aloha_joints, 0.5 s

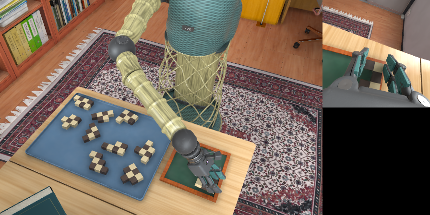R joints 87 -2 80 56 117 50 -42, 877 351 73, 2 61 -79, 100 -2 0, 50. Torso joints 633. Camera 1443 337 1057, -63 -24 -74, -37 93 2
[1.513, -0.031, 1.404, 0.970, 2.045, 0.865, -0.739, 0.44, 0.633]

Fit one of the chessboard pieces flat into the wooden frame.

[1.497, -0.033, 1.400, 0.965, 2.039, 0.856, -0.746, 0.36, 0.633]
